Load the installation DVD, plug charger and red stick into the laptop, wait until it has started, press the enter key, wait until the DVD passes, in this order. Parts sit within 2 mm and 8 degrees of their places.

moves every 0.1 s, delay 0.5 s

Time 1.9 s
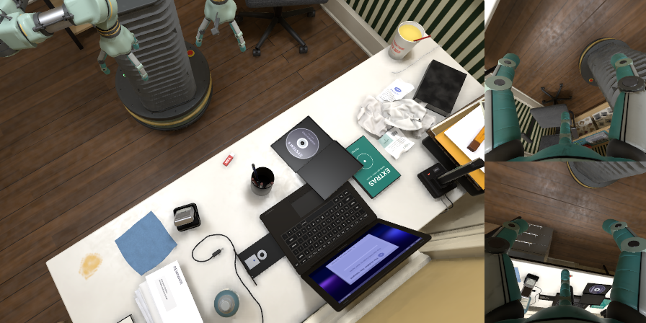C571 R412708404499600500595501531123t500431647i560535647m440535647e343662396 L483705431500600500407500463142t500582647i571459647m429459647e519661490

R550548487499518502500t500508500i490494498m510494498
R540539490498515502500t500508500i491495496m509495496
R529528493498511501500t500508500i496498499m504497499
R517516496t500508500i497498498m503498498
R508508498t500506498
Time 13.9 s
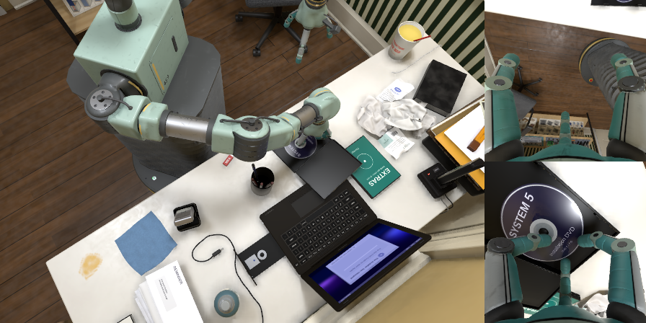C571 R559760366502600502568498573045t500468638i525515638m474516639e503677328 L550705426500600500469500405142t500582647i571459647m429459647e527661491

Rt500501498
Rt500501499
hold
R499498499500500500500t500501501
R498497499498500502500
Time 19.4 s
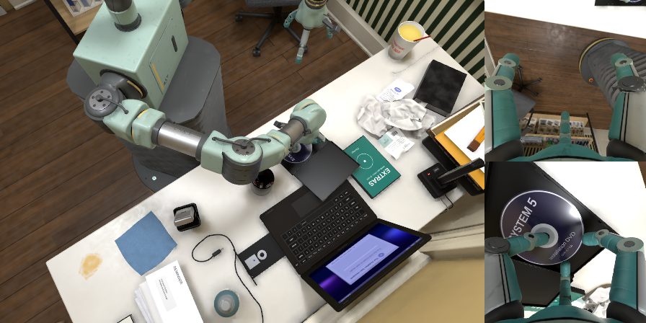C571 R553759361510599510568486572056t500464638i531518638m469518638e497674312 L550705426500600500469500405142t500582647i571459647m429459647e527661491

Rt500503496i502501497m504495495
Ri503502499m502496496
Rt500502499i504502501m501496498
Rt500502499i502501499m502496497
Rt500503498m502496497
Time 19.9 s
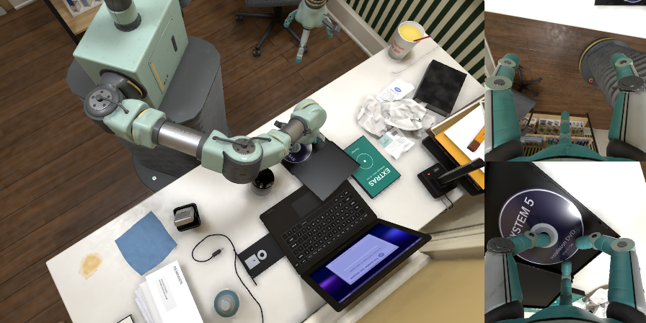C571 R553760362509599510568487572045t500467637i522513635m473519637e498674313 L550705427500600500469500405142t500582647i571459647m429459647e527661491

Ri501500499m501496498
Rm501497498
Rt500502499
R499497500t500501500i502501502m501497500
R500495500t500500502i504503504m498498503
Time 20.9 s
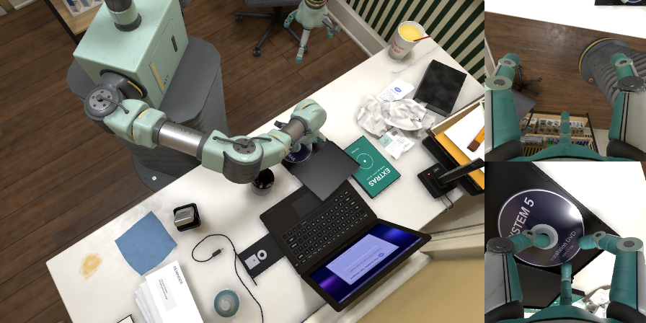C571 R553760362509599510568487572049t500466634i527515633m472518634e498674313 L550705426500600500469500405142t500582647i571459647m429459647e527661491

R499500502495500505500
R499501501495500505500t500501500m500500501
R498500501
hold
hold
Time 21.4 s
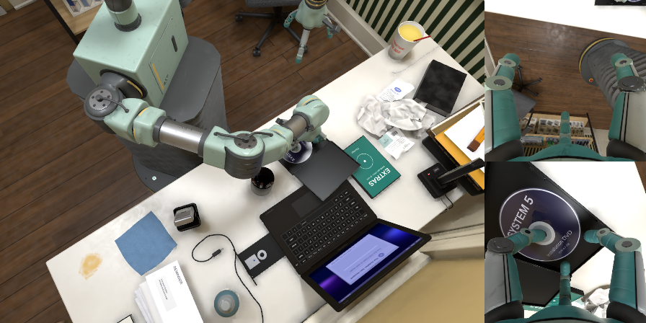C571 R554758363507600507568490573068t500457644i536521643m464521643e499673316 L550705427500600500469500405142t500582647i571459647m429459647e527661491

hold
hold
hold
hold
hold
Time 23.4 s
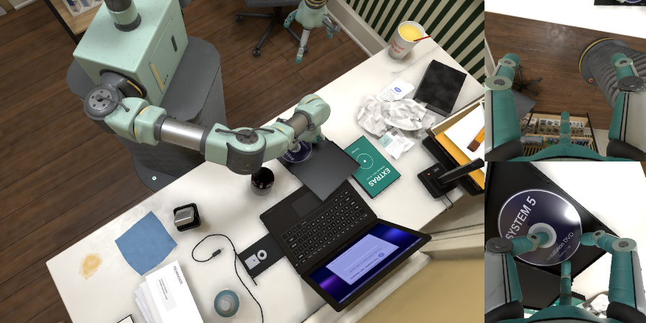C571 R553760362504600504568494573054t500464641i529517641m470519641e500674319 L550705427500600500469500405142t500582647i571459647m429459647e527661491

Rt500502499m502499499
hold
hold
R499498500500500500500
R499496500
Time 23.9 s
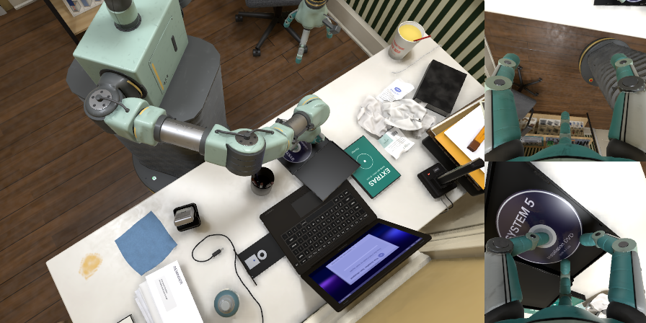C571 R553760362505600505568493573052t500464641i528517640m471517640e500674318 L550705426500600500469500405142t500582647i571459647m429459647e527661491

R499493500499500501500t500503499i498498498m502498498
R499489500498500502500t500503498
R499484500497500503500
R498481500496500504500t500502498i496498497m503498498
R498479500496500504500t500503499m504498498
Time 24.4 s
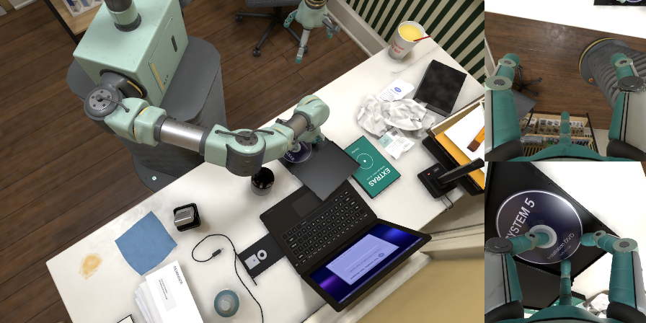C571 R553760362505600505568493573053t500464640i529518640m471517640e499674318 L550705426500600500469500405142t500582647i571459647m429459647e527661491

R499479499496500504500t500504498i494497497m505497497
R499484499t500505497i493496496m507497496
Rm507496496
Rt500506497
Ri492496496
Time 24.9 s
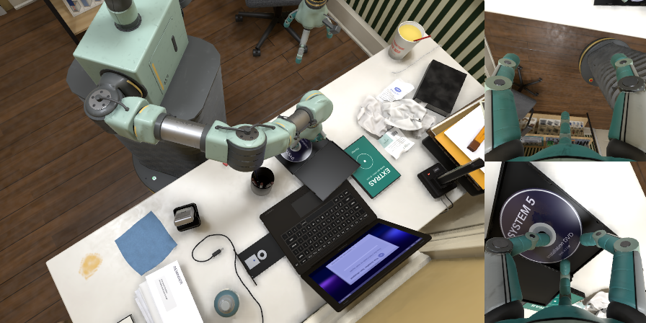C571 R553756362502600502568497573051t500466638i529517638m471516639e500671320 L550705426500600500469500405142t500582647i571459647m429459647e527661491

hold
R498498500
hold
hold
hold
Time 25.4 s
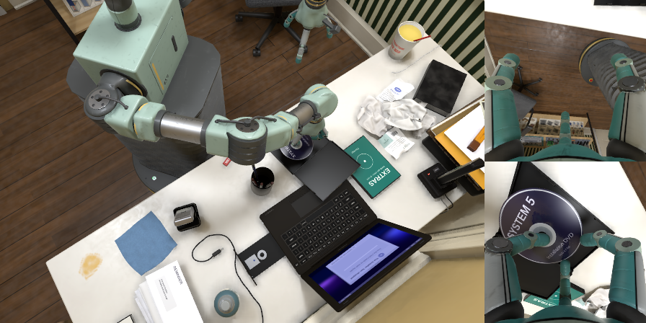C571 R553752362498600499568502573051t500466637i529517637m471517638e501668323 L550705427500600500469500405142t500582647i571459647m429459647e527661491

hold
R502495487500496499500t500505497i493496496m507496496
R506490475500493499500t500505498i494496497m506497497
R511484458500488499500
R514480446500484499500i495496497m505497497
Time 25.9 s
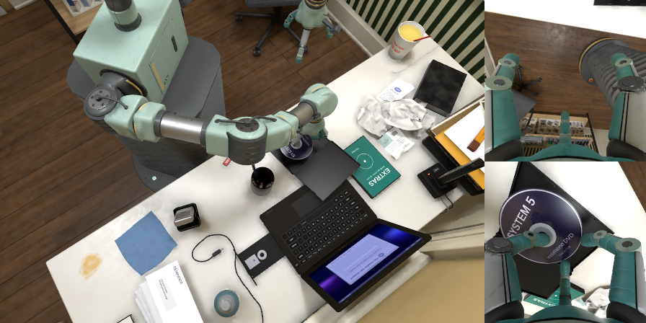C571 R553751362498600499568502573051t500466637i529517637m471517638e501668323 L550705426500600500469500405142t500582647i571459647m429459647e527661491

R514479437500482499500t500504498
R511480433500480499500i495497497
R506483430500480499500
R501487428499480499500
R496491428499481500500
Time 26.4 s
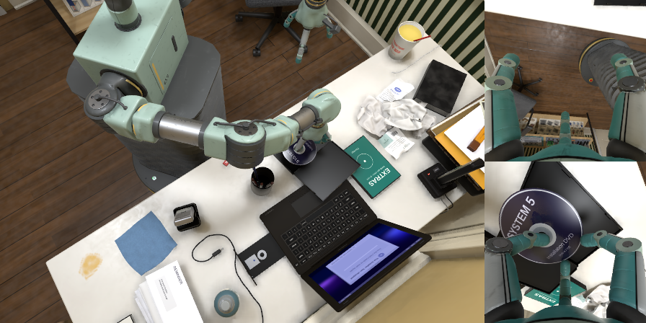C571 R555749355499600499563501578052t500466637i529517637m471517637e500667320 L550705427500600500469500405142t500582647i571459647m429459647e527661491

R492493428499481500500
R488495428500481500500
R484496429500482500500
R476498431500486500500
R469500435500490500500
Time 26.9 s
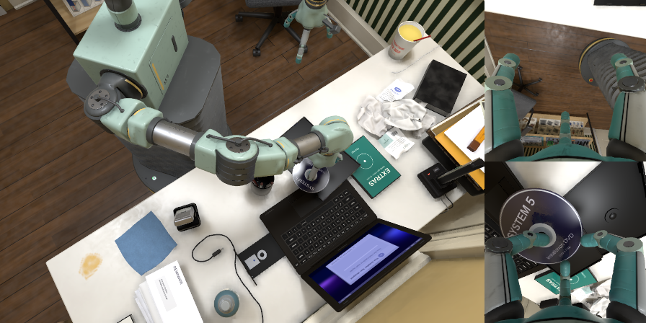C571 R559743333501600499544501590052t500465637i529517636m471517636e495664309 L550705426500600500469500405142t500582647i571459647m429459647e527661491

R459502441499495500500
R452504446500499500500
R447505451
R443506455500502500500
R442507462499497500500
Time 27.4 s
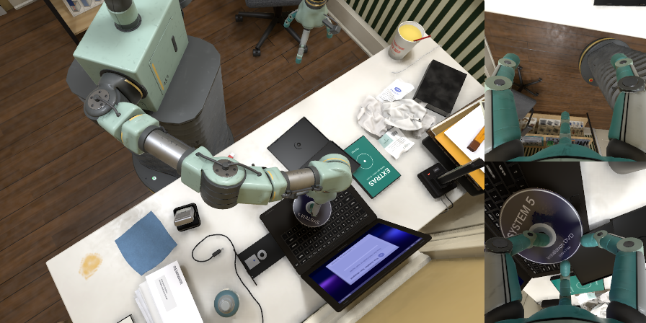C571 R555742304501600499520501598052t500465637i529517636m471517636e487664297 L550705426500600500469500405142t500582647i571459647m429459647e527661491

R440508470498492500500
R439509479497485500500e448503468
R439509486496481501500e449504472
R445508491496482501500e453508476
R455506495497484501500e463510482
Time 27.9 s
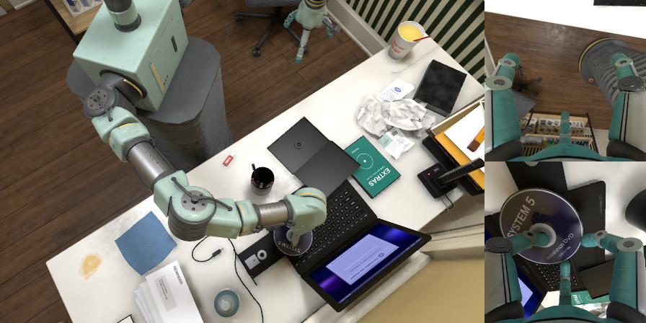C571 R538744284501600499519501598052t500465637i529517636m471517636e472663280 L549705426500600500469500405142t500582647i571459647m429459647e527661491

R470503497
R484501499499494500500
hold
R497499501
hold
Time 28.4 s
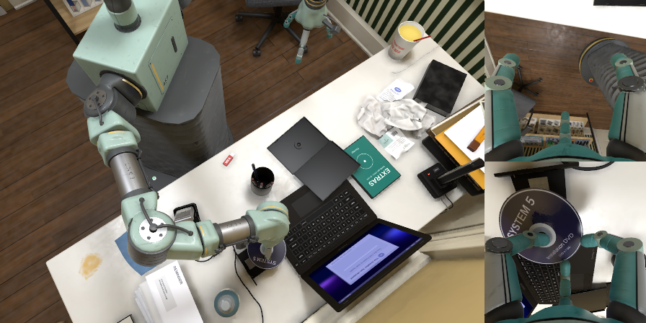C571 R516747276502600495500505600052t500465637i529517636m471517636e452663267 L549705426500600500469500405142t500582647i571459647m429459647e527661491

hold
hold
hold
hold
hold
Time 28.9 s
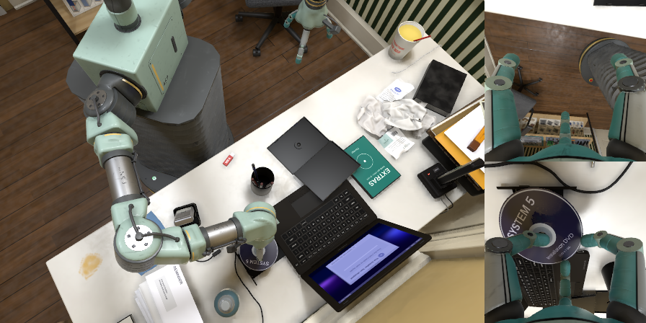C571 R511748275502600494493506600052t500465637i529517636m471517636e445665264 L550705426500600500469500405142t500582647i571459647m429459647e527661491

hold
R500499501
hold
hold
R500498501
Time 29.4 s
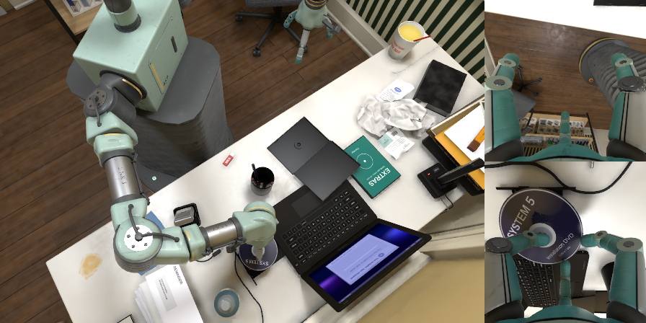C571 R511748275502600494493506600052t500465637i529517636m471517636e445665264 L549705426500600500469500405142t500582647i571459647m429459647e527661491

hold
hold
R497503500500491500500
R494508498499481500500
R491515496499469500500
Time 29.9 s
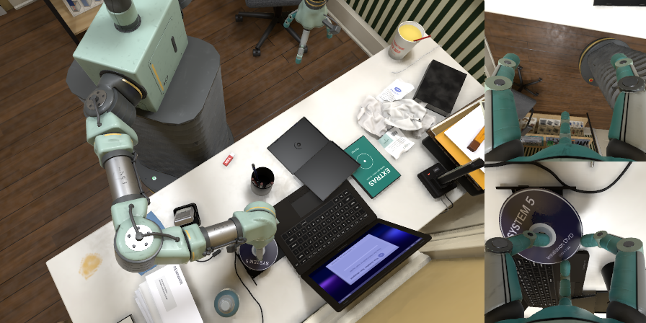C571 R511748275502600494493506600052t500465637i529517636m471517636e445665264 L549705426500600500469500405142t500582647i571459647m429459647e527661491

R489518494499461499500e491514495
R490518494499462499500e491515495
R492517495499469499500e493514496
R495515498499480500500e498512498
R498514500
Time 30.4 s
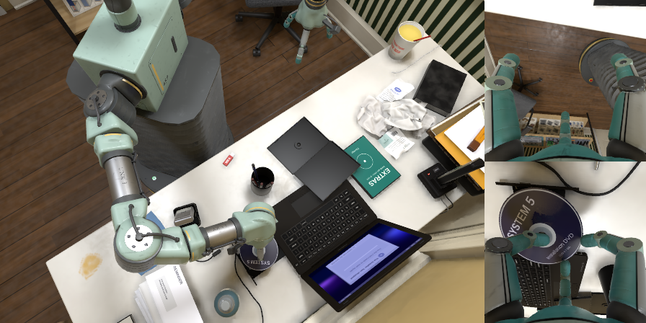C571 R510750275502600494483507598052t500465637i529517636m471517636e445665263 L550705426500600500469500405142t500582647i571459647m429459647e527661491

R499512501
R501510502
hold
hold
R500499501t500503500i498498500m502499500
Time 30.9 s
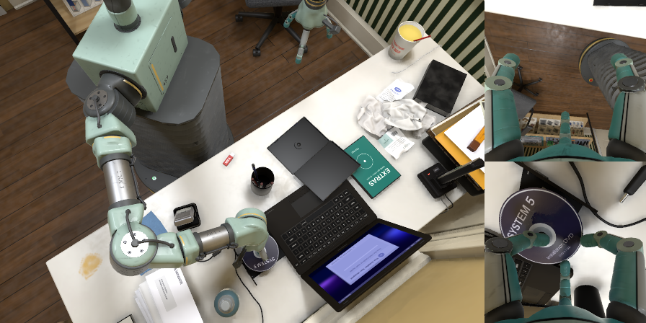C571 R508756273505600494447508585052t500465637i529517636m471517636e441670262 L549705426500600500469500405142t500582647i571459647m429459647e527661491

R499496501t500500501i502500503m498501503
R499495501t500493509i508504510m495503507
R499493501t500492508i509504509m491505509
R499493501i507504507
R500493500t500497502i502501502
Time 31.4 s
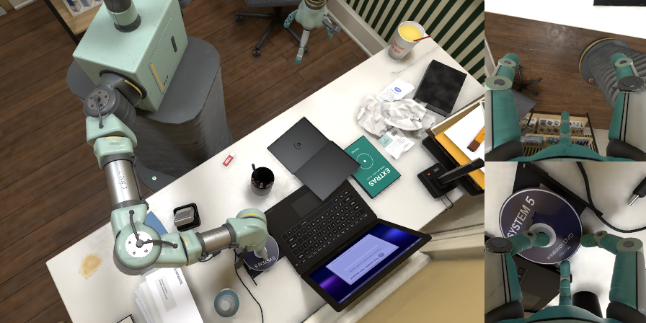C571 R508760273505600494444508583052t500465637i529517636m471517636e442672262 L549705426500600500469500405142t500582647i571459647m429459647e527661491

R500494500t500500501m499500501
R500495500499500499500t500500499i498499498m501499499
R499496500496500497500
R499498500492500495500
R500501499489500494500
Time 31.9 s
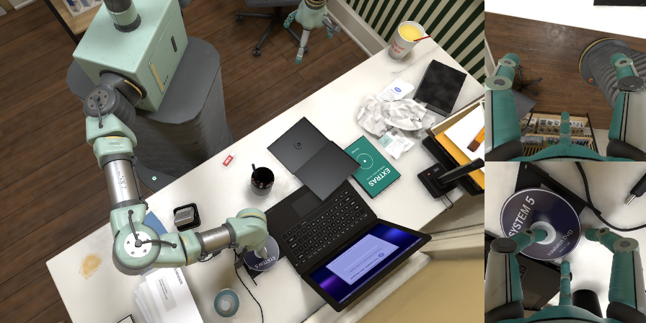C571 R508759273505600494444508583070t500458645i538522646m463522645e442671262 L549705426500600500469500405142t500582647i571459647m429459647e527661491

R501503497488500493500
R503503495490500495500
R503502494
R504500493
R504499493
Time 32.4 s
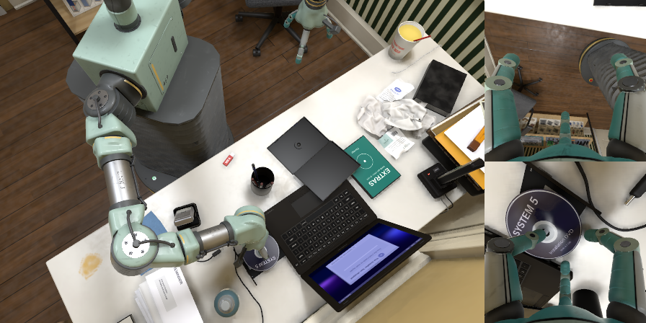C571 R508757273508599490444513582068t500458644i536521644m464521645e441671261 L549705426500600500469500405142t500582647i571459647m429459647e527661491

R503496496
R501492498501500500500
R501491498506500504500
R501491496513500509500
R502492495522501515500
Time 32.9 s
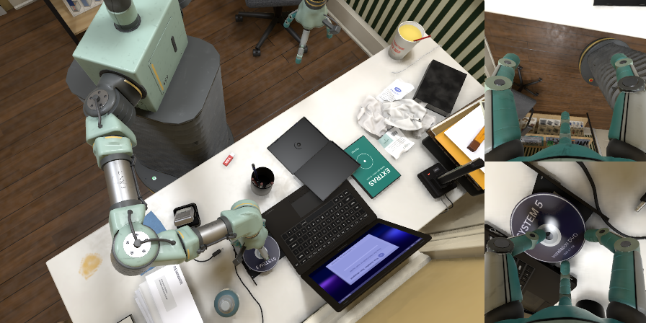C571 R510759271513597480445524580068t500458644i536521644m464521645e441671261 L549705426500600500469500405142t500582647i571459647m429459647e527661491

R504493494527500518500
R504496496524500515500
R504499498517500509500
R502503500509500504500
R500506501
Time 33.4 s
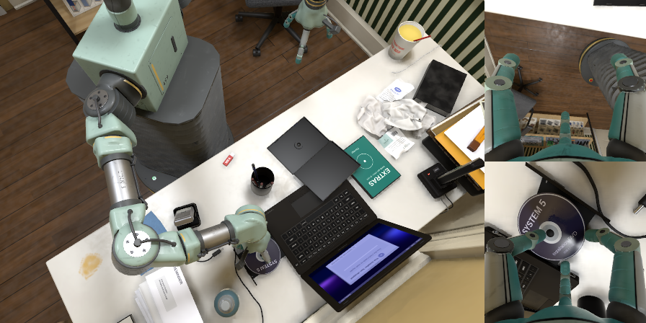C571 R510757269510598484445519581068t500458644i536521644m463521645e442670262 L549705426500600500469500405142t500582647i571459647m429459647e527661491

hold
R498503501
R492496503497500498500
R486488505494500496500
R481481507491500494500
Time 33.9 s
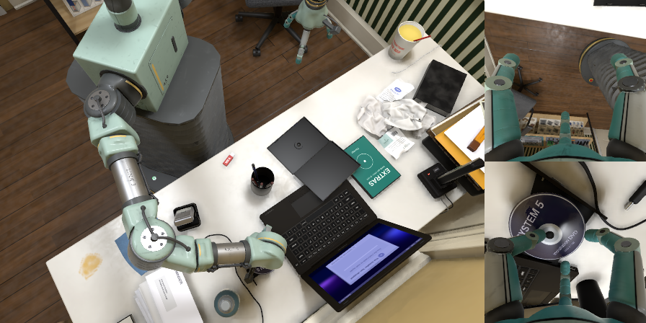C571 R511756268493599510445487582068t500458644i536521644m463521645e449672264 L550705426500600500469500405142t500582647i571459647m429459647e527661491

R481476508490500493500
R485481507
hold
R496494502498500499500
hold
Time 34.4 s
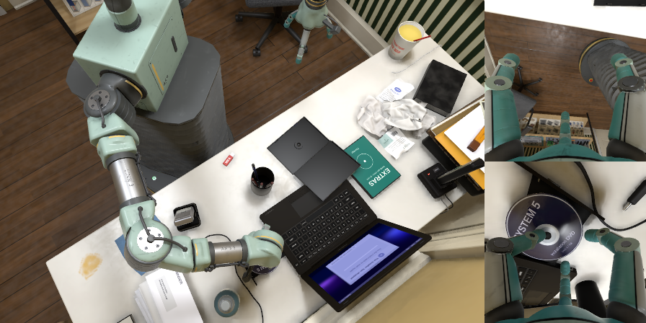C571 R510756269494600508444490583068t500458644i536521644m463521645e448672264 L550705426500600500469500405142t500582647i571459647m429459647e527661491

hold
hold
R495497501502489497500
R491496500504477493500e481502495
R486495499508460488500e467505492
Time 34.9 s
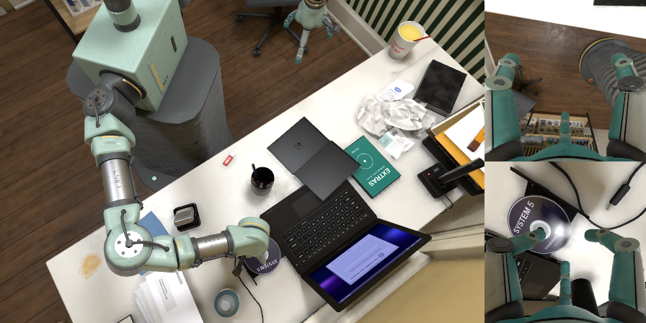C571 R506751270500600500444500583068t500458644i536521644m463521645e439668261 L549705426500600500469500405142t500582647i571459647m429459647e527661491

R482494496510448485500e461506492
R483496492512442483500
R485498487512441482500
R489503485510447484500
R493508485508456486500
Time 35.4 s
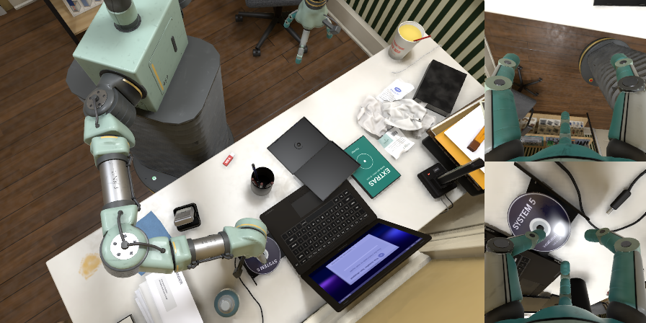C571 R504750270503600502435500576068t500458644i536521644m463521645e437668261 L550705426500600500469500405142t500582647i571459647m429459647e527661491

R498513491505468490500
R503516498503481494500
R510515505
R516510511
R523505516
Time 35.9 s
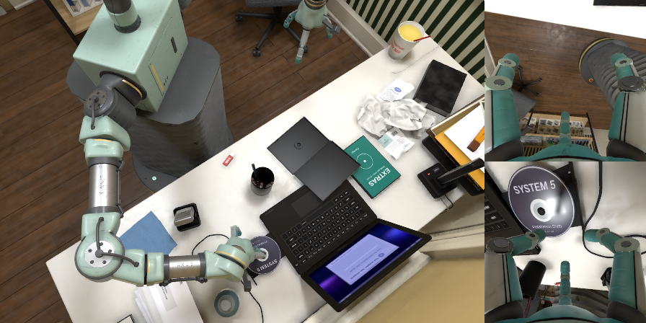C571 R499750267514596524402510517068t500458644i536521644m463521645e424672258 L549705426500600500469500405142t500582647i571459647m429459647e527661491

R529501520
R532501523
R535500524
R535500525
R535500525i501500501
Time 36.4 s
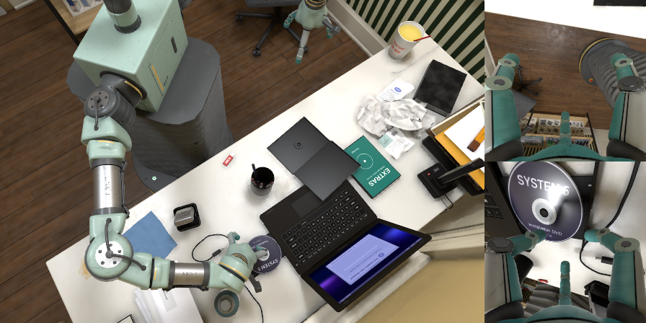C571 R501755266514594530401516496068t500458644i536521644m463521645e427675258 L549705426500600500469500405142t500582647i571459647m429459647e527661491

R531500523
R526499519
R521499516i500499500
R518499513
R516499512i499498500
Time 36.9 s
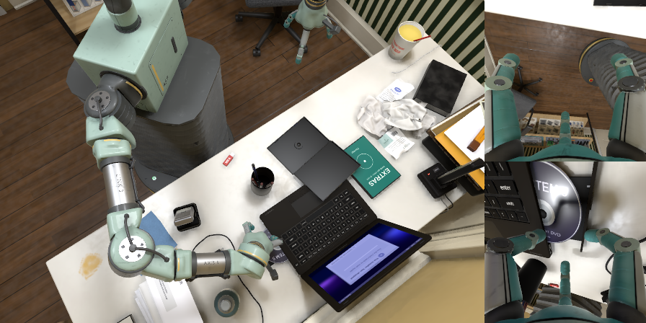C571 R514756275514594530401516496068t500458644i536521644m463521645e438675260 L549705426500600500469500405142t500582647i571459647m429459647e527661491

R513499510
R511499508
R509499507i498498500
R507499506i498498499
hold
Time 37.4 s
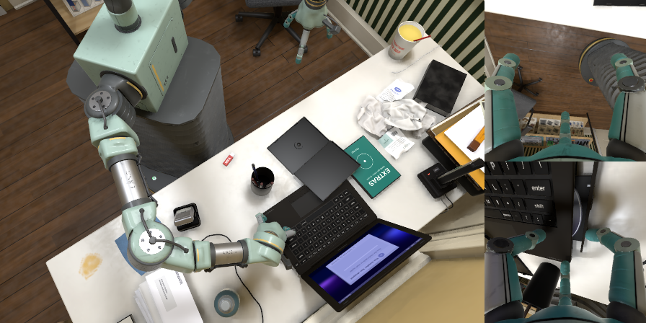C571 R523756282514594530401516496069t500458644i537522645m463521645e448676264 L549705426500600500469500405142t500582647i571459647m429459647e527661491

R497497500
R489495494i497496500e493496497
R482485490
R479471488i497496500
R480462488i499500500
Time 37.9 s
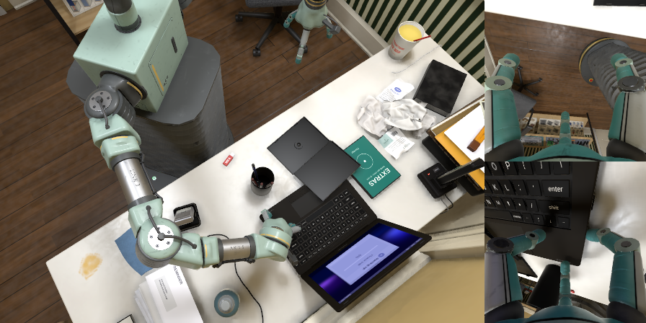C571 R527756284514594530401516496070t500458644i538523644m463521645e452676266 L549705426500600500469500405142t500582647i571459647m429459647e527661491

R482458490i501501500
R487466493i501502500
R492477497
hold
hold
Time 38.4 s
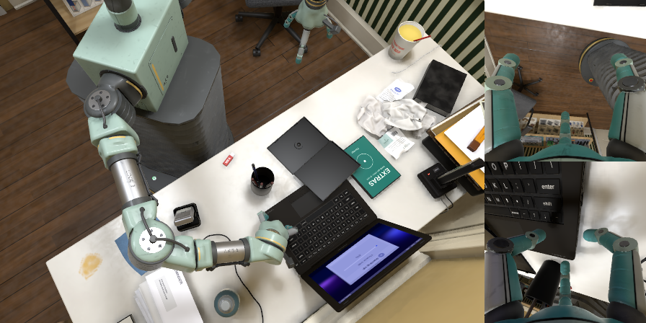C571 R523752281515594530401517496067t500458644i535519644m463521645e449674264 L550705426500600500469500405142t500582647i571459647m429459647e527661491

hold
hold
Ri501500500
Rt500494502i506504502m495503502
Rt500480505i518510505m483510505
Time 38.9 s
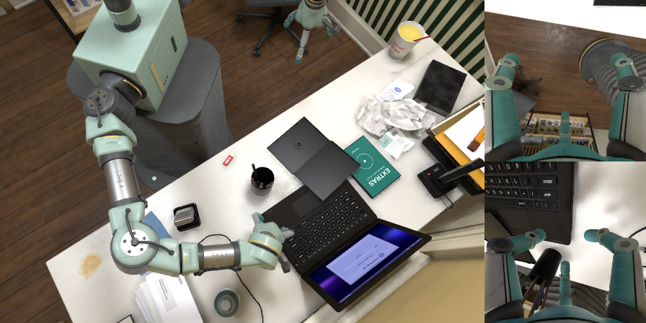C571 R520742279515594530402517496068t500458644i536521644m463521645e442669262 L549705426500600500469500405142t500582647i571459647m429459647e527661491

Rt500471504i526515504m474515504
Rt500471501i525514501m475515501
Rt500480498i519511497m481511497
Rt500489497
Rt500493498
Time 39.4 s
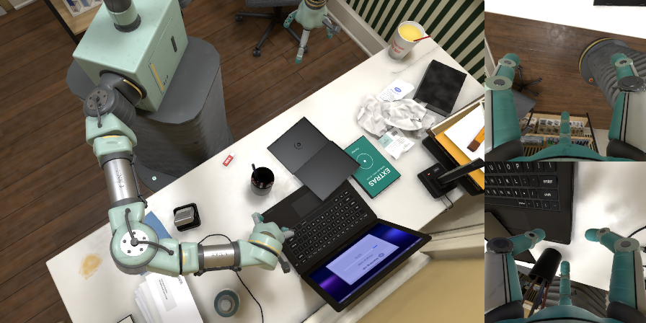C571 R520742279515594530401517496075t500454646i539523645m461523646e442668262 L549705426500600500469500405142t500582647i571459647m429459647e527661491

Rt500496499
Rt500499500i501501500
hold
R496499499500499499500t500510500i492496500m507496500 L500500496499500500500t500495500i496503500m504503500
R490498497499498497500t500513500i489493500m510494500 L500502486497500501500
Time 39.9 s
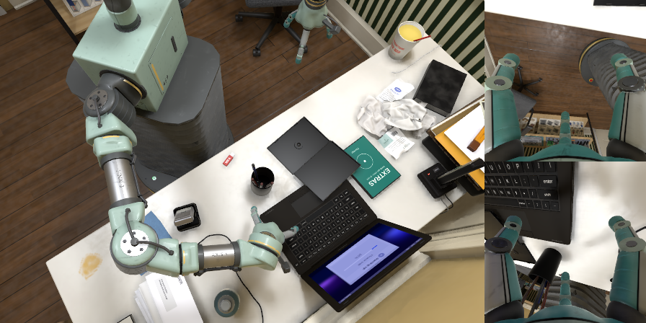C571 R520742279515594530401517496142t500420647i569540647m431540647e442668262 L549705426500600500469500405142t500582647i571459647m429459647e527661491

R484498495499496496500t500511500i490494500m510494500 L501504474495499501500t500495500i496502500m504502500
R480498493498495495500t500508500i490494500m509494500 L502506463494499502500t500497500i496502500m504502500
R477498492498494494500t500506500i490494500m510494500 L503507457493499502500t500497500i496502500m504502500
R476499492498494494500t500505500i490494500m510494500 L503508455492499502500t500497500i496502500m504502500
R476499492498494494500t500506500i490494500m510495500 L504508454492499502500t500497500i496502500m504502500
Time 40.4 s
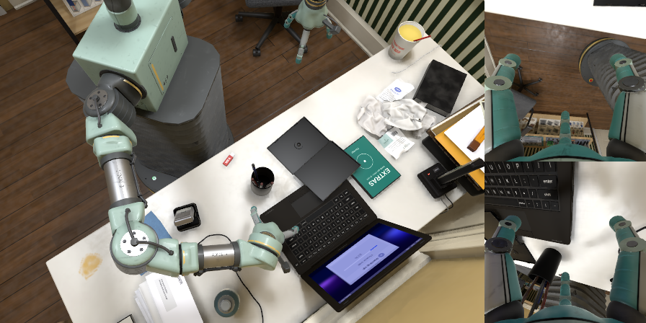C571 R519742279515594530402517495138t500423647i566539647m434538647e442668262 L550705426500600499469499405142t500579647i569461647m431461647e527661491

R477498493498495494500t500507500i490494500m510495500 L503508454492499502500t500497500i496502500m504502500
R477498493498495494500t500508500i490494500m510494500 L503508454492499502500t500497500
R477499493498494494500t500508500i490494500m510494500 L503508454491499502500t500497500i497502500m503502500
R476499492498494494500t500509500i490494500m510494500 L503508454491498502500t500497500i496502500m504502500
R476499492498494494500t500509500i489494500m510494500 L503508454491498502500t500497500
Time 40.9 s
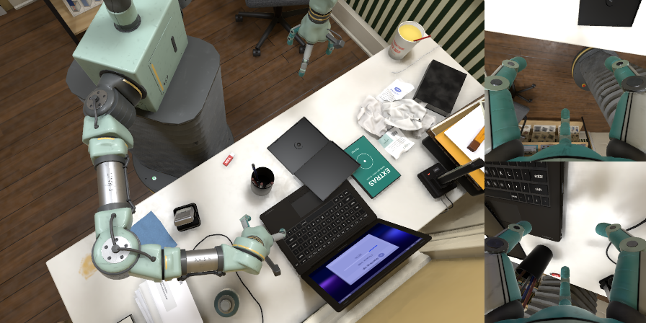C571 R512742276519594529403523488105t500436647i551529647m449529647e433669259 L551708412497600492471491405129t500573647i562464647m438464647e531664483

R477499493498494494500t500509500i489494500m511494500 L503508454492498501500t500497500i496502500m504502500
R477500493498494494500t500511500i489494500m511494500 L503508454492499501500t500497500i496502500m504502500
R477500493498494494500t500512500i489494500m511494500 L503508455492499501500t500497500i496502500m504502500
R477500492498494494500t500512500i490494500m510494500 L503508455491499502500t500497500i496502500m504502500
R477500492498494494500t500513500i495497500m505497500 L503508454491499502500t500496500i496502500m504502500
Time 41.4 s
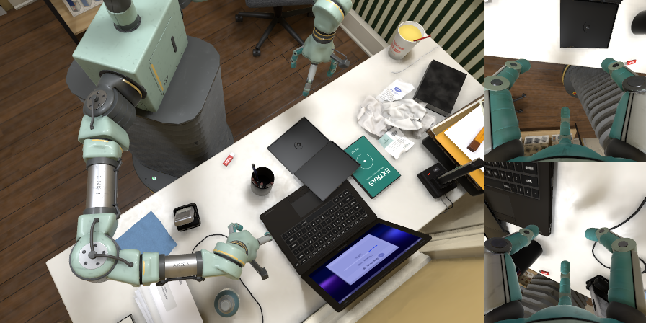C571 R504742273524593529407530481075t500448647i536521647m463521647e422671257 L553711394495598481473481406118t500568647i557467647m443467647e535669471

R477500493498494494500t500513500i496498500m504497500 L503508454491499502500t500496500i496503500m504503500
R477501493498495494500t500505499i497498499m503498499 L503509454492499502500t500496500i496503500m504503500e499519464
R477501493498495494500t500507497i488493495m512493495 L502509455492498502500t500496500i496503500m504503500e499519462
R476501492498495494500t500503499i499499499m502499499e475509504 L501509455492498502500t500496500i496502500m504502500
R476501493498494495500t500509498i492495496m508495496 L499510455491498502500t500496500i496502500m504502500
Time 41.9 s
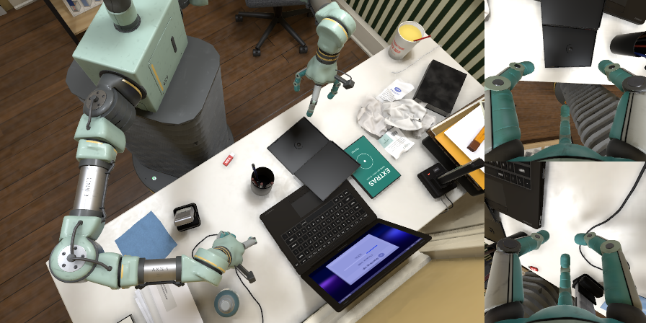C571 R496743269529591529411537473040t500465647i521512647m479513647e410674257 L554714376493596472475471408107t500564647i552470647m448470647e537675459

R477501493498494495500t500513496i488493493m513493493 L498510456491499502500t500496500i496502500m504502500
R477501493498494494500t500499501i504502502m496502502 L497511458491499501500t500496500i496502500m504502500
R477503493498494494500t500496502i509505504m491505504 L496511460492499501500t500496500i496503500m504503500
R477502493498494494500t500494503 L495511461492499501500t500497500i496503500m504503500
R477502493498494494500 L494511461492499502500t500496500i496503500m504503500
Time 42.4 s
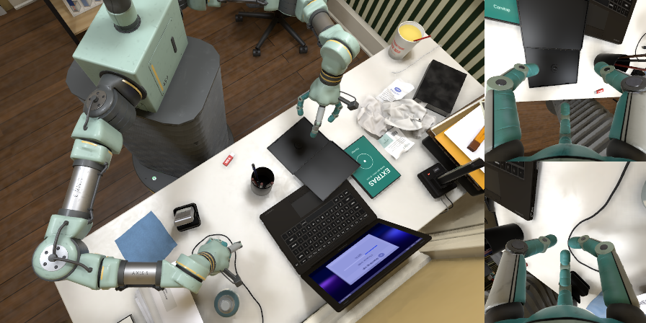C571 R489744266534590529416543467020t500477645i513507644m487508644e399678258 L556718360491592463477462410095t500558647i547473647m453473647e538681446

R477502492498494494500 L493511462492499502500t500496500i496502500m504502500
R477503492498495494500 L492512462492498502500t500495500i495502500m505502500
R478502493498495495500e481510508 L492512463492498502500t500495500i495502500m505502500
R482502494498496495500 L491513463492498502500t500495500i495503500m505503500
R488501497498497497500 L491512463492499502500t500495500i495503500m505503500
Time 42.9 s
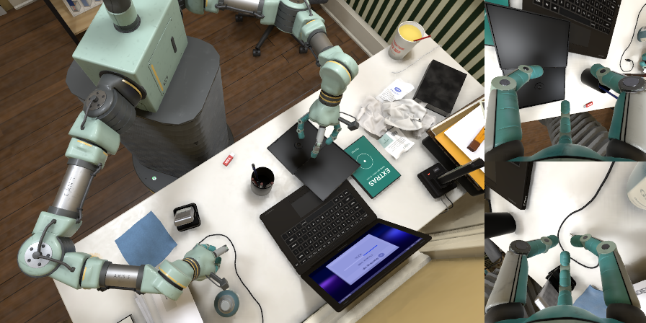C571 R480745263539587529423548459024t500479646i517509646m483510646e390681260 L555722342490587453479451415081t500552647i541477647m459477647e536687435

R493500499 L491513463492499501500t500495500i495503500m505503500
L491513463492499501500t500495500i495503500m505503500e484517468
L491513463492499501500t500495500i495503500m505503500e483516468
L491513463492499502500t500495500i495503500m505503500e481515467
L491512464493498502500t500494500i495503500m505503500
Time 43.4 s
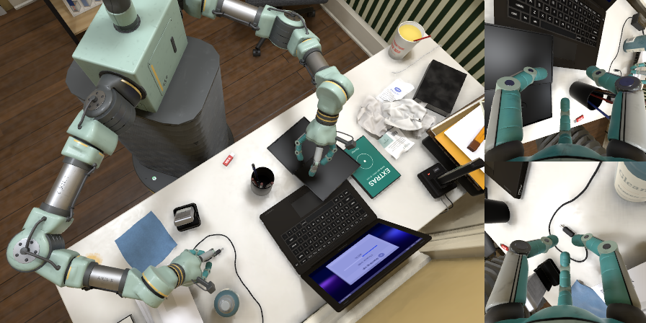C571 R473746260543585530429552453026t500479646i518510646m482510646e381684263 L553727329488583445482444419068t500545647i535480647m465480647e533692425

L491511467493498502500t500494500i495503500m505503500
L493508474t500494500i495503500m505503500
L495505484t500494500i495503500m505503500
L497502493498500500500t500494500i495503500m505503500
Lt500494500i495503500m505503500
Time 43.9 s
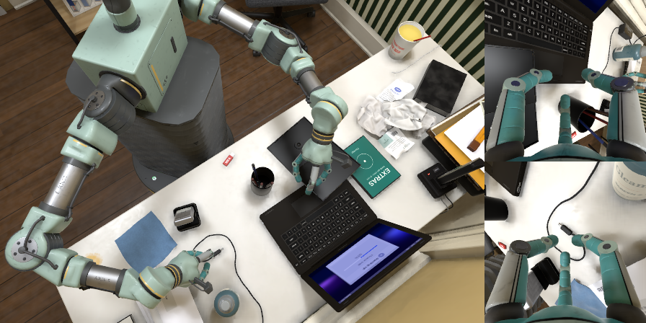C571 R471746259543585530430553452026t500479646i518510646m482510646e379685264 L550732313487576436484435426050t500537647i527484647m473484647e528698414

Lt500494500i495503500m505503500
Lt500494500i495503500m505503500
Lt500494500i495503500m505503500
Lt500494500i495503500m505503500
Lt500494500i495503500m505503500
